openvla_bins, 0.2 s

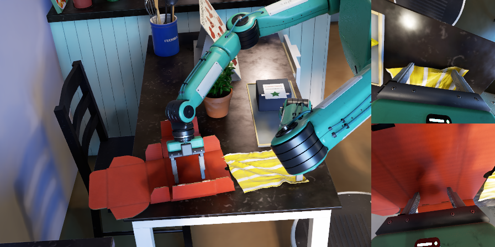R 13 167 1587, 14 98 15, 98 -15 8, 72. L 340 134 1597, 7 83 56, 14 55 -83, 99. Base. Camera 1043, -8 -83 -56

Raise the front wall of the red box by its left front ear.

128 128 128 128 128 128 169 129 129 127 128 128 128 232 128 128 128
